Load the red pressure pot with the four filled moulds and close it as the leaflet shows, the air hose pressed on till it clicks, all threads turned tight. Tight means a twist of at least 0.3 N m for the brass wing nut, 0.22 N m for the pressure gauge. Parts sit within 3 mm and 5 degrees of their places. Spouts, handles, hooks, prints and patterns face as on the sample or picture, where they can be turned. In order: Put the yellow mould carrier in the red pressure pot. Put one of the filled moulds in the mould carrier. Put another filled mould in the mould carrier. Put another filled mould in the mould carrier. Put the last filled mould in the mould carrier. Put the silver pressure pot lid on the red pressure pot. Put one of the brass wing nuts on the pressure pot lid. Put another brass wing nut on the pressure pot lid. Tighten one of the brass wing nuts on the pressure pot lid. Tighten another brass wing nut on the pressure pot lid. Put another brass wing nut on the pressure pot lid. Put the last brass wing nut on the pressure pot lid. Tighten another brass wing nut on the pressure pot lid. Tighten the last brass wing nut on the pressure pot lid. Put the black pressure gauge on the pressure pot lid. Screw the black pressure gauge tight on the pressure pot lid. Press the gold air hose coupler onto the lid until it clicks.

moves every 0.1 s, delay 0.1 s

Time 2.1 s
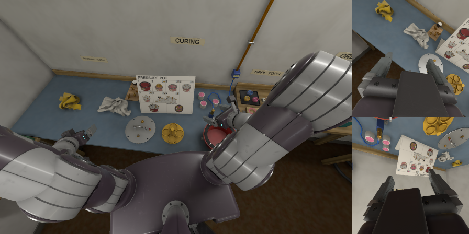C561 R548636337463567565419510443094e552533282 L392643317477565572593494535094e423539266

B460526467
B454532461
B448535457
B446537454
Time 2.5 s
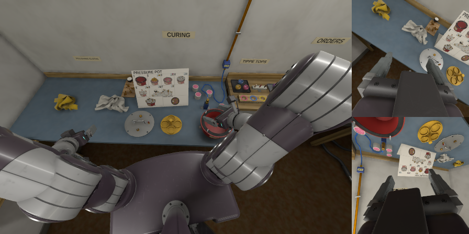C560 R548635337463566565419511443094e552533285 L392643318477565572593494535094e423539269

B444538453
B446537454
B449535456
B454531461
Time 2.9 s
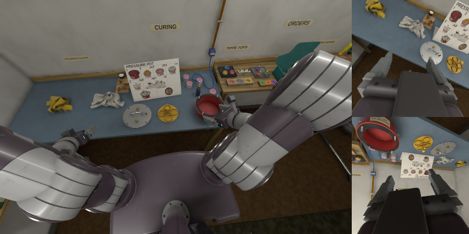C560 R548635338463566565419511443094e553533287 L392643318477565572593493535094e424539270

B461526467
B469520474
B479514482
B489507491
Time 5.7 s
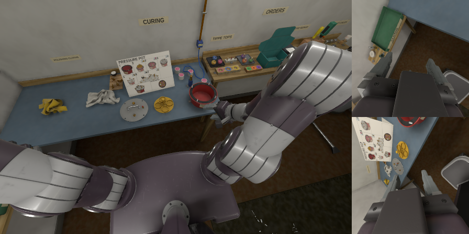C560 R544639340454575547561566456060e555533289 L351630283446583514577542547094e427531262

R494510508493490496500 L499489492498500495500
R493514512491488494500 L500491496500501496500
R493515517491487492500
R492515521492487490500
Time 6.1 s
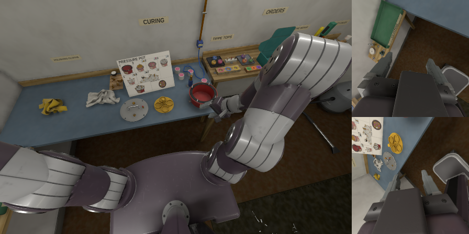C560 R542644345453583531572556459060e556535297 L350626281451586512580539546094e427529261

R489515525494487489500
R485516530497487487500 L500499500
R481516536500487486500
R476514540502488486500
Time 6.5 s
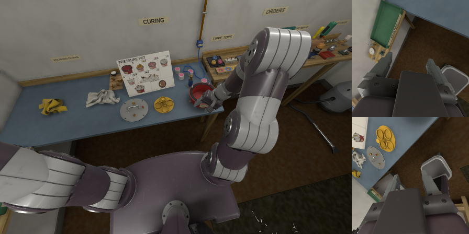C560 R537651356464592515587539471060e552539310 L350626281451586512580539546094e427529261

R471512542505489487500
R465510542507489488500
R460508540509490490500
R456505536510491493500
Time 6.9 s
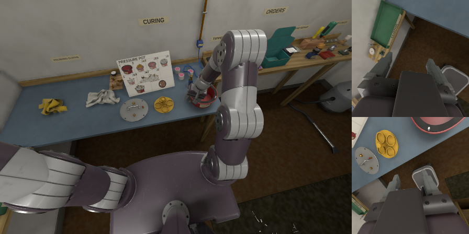C560 R524657373479596516597523488060e541545322 L350626281451586512580539546094e428529261

R453503532511491495500
R450502527511491497500
R447500522511492499500
R446501519511492500500
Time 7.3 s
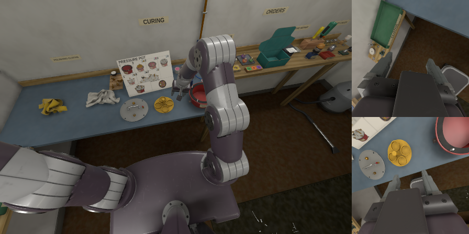C560 R504659387484595528599516504060e528551328 L350626281451586512580539546094e428529261

R447505517510492500500
R453515515509494499500
R466531512507496497500
R480544509504498495500
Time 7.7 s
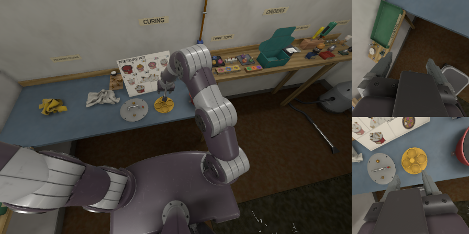C560 R483663395483591538598512515060e516559330 L350627281451586512580539546094e428529261

R492551506502500493500
R500548504501501493500
R504540502501502495500
R503530501501501497500
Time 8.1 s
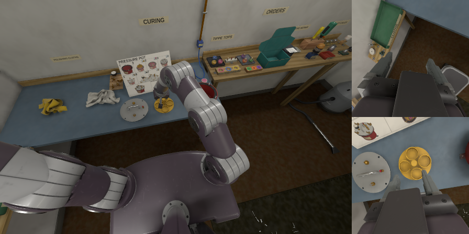C560 R479683397492591540599502516060e507576335 L350626280451586512580539546094e428529260

R503520500
R503511499
R503504500
hold
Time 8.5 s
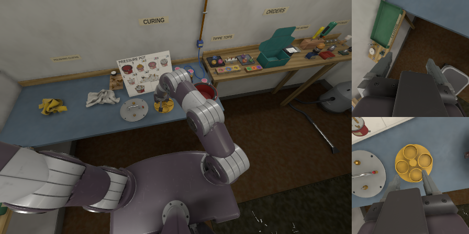C560 R479691398494591541599500515060e505585337 L350626280451586512580539546094e428529261

hold
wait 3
R502498498 L503498498
R503498498
hold
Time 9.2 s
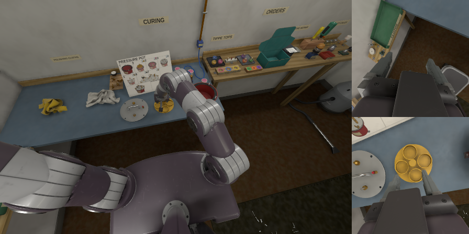C560 R480691398494591541599500515060e506585337 L350626280451586512580539546094e428529260

hold
hold
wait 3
R503503506
R505508513501500500500
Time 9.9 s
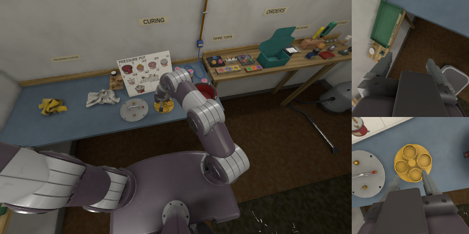C560 R480691398494591541599500515060e506585337 L350626280451586512580539546094e428529260

R505515516
R502519517
R500520517
R499519515
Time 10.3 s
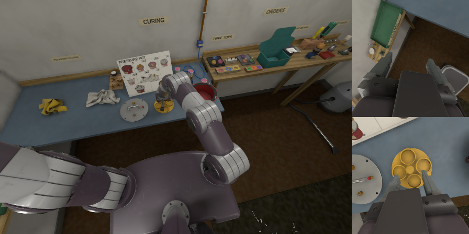C560 R481697404494591541599500515060e506592340 L350626280451586512580539546094e428529260

R499515511
R500509507
R500504503
hold
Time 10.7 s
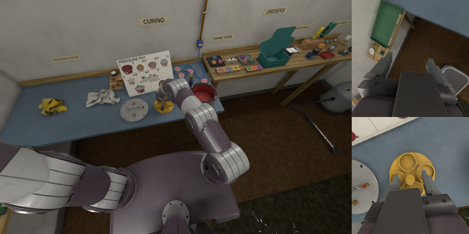C560 R481704409494591541599500515060e507602342 L350626280451586512580539546094e429529260

hold
R501499500500500500460
R501499500500500500460
R501499499500500500460
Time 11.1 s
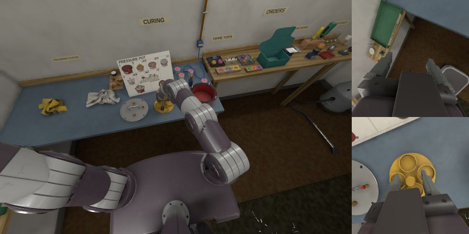C560 R480704409494591541599500515042e507602343 L350626280451586512580539546094e428529260

R501499499500500500490
R501499499500500500490
R501499499500500500490
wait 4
R502491499
R503481500
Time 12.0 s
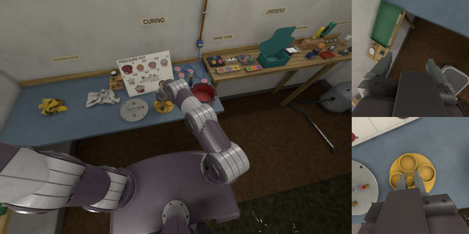C560 R480704409494591541599500515023e507602343 L350626280451586512580539546094e428529260

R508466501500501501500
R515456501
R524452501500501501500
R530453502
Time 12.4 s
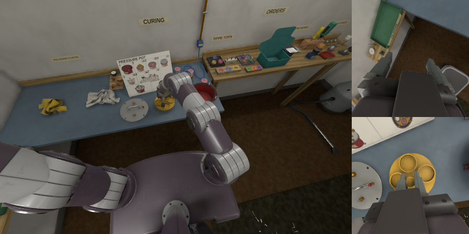C560 R484693409493591541599501514023e509591342 L351626280451586512580539546094e429529260

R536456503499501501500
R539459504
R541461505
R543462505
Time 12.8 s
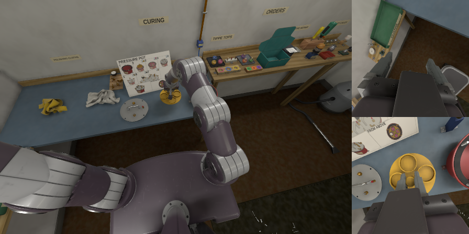C560 R497675410493591540599502513023e518574341 L350626280451586512580539546094e428529260

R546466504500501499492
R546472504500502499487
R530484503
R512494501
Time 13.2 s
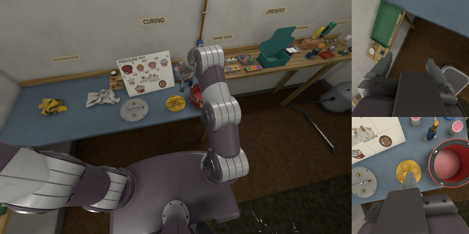C560 R515661412493591541599502512000e529563338 L350626280451586512580539546094e428529261

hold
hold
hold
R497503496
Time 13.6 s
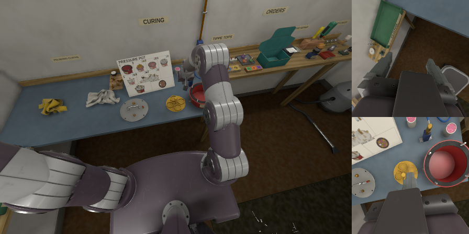C560 R517660413494591541599501512000e531562338 L350626280451586512580539546094e428529260

R493509492499500500540
R485519487499500500540
R478528483499500500540
R475534480498500500520
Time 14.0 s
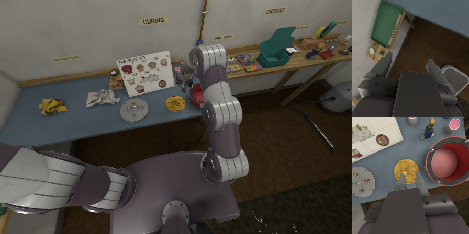C560 R514664410494592540599501512040e528564338 L350626280451586512580539546094e428529260

R475536479498500500500
R480537482498500499500
R486535487
R493530492499500500500
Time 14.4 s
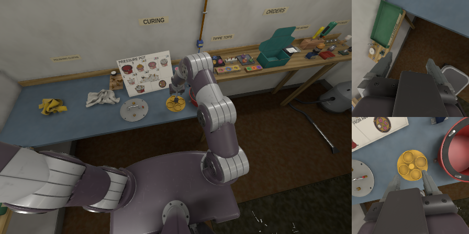C560 R504679403495593537599501512060e521572340 L350626280451586512580539546094e428529260

R498524496499500500500
R500516498
R501510499
hold
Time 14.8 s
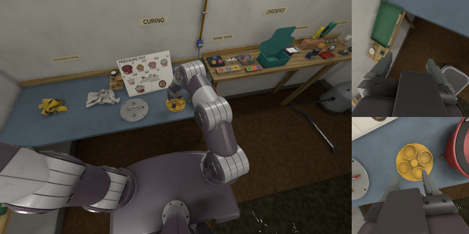C560 R502690401496593536599500511060e518580342 L350626280451586512580539546094e428529260

hold
R501499499
hold
hold
hold
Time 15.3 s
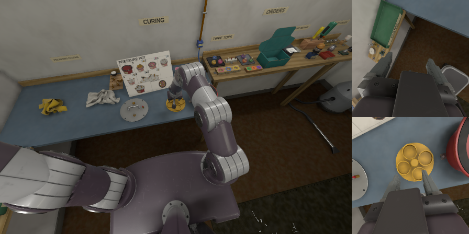C560 R501691401496593536599500511060e518581342 L350626280451586512580539546094e428529260

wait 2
R506499503501500500500
R511501507
R511507511501500500500
R508514513
R504517514
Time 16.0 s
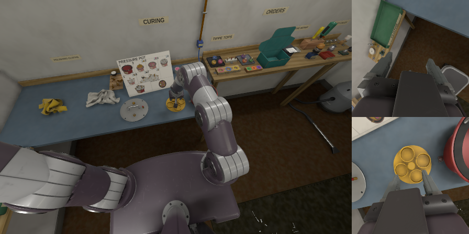C560 R504692404496593537599500512060e520583344 L350626280451586512580539546094e428529261

R501518513
R499518511
R499516510
R500512508
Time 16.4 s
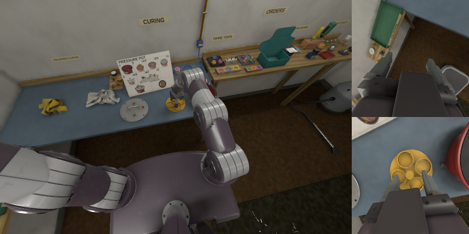C560 R505700409496593537599500511060e520593347 L350626280451586512580539546094e428529260

R500507505
hold
R501500500
R501499499501500500460
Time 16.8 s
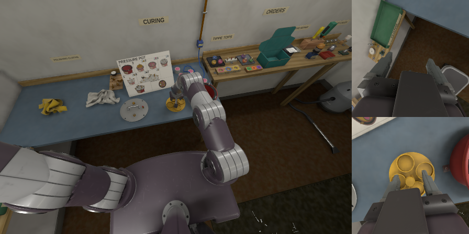C560 R505704412496593537599500511060e520598348 L350626280451586512580539546094e428529260

R501500499501500500460
R501499499500500500460
R501499499500500500477
hold
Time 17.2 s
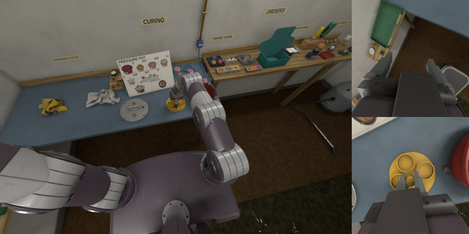C560 R505704412496593537599500512023e520598348 L350626280451586512580539546094e428529260

hold
R501491500
R501481500
R501465500
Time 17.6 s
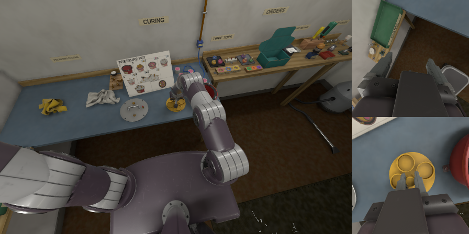C560 R505703412496593538599499512023e520597347 L350626280451586512580539546094e428529260

R501453499
R501445500
R502444500
R508447501499502501500
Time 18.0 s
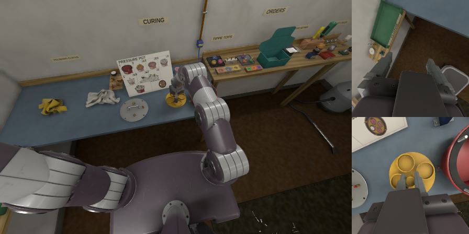C560 R505686412496592538599500512023e521582345 L350626280451586512580539546094e428529260

R517452503499503501500
R532461507500504500500
R544470510500505500500
R552480511500506499500
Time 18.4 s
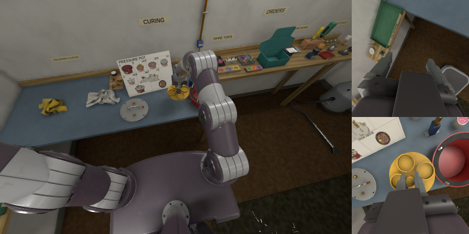C560 R511667413497593537600500508023e526569341 L350626280451587512580539546094e428529260

R554488510500506499500
R552499509500505499500
R546508507501505499500
R531518504501504499500
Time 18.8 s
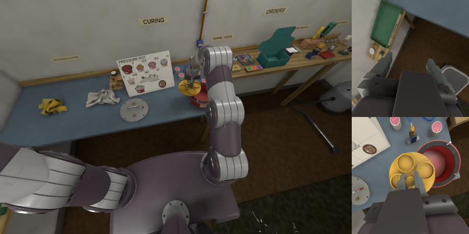C560 R532662417500593537600500500023e537567341 L350626280451586512580539546094e428529260

R517522502500503500500
R507519500
R502512499
hold
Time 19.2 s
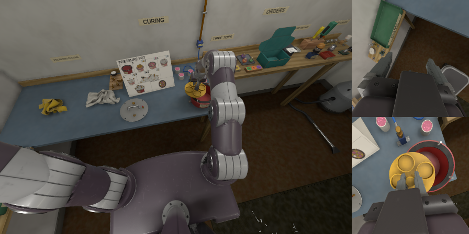C560 R541670419502593537600500496023e541572344 L350626280451586512580539546094e428529260

hold
hold
hold
hold
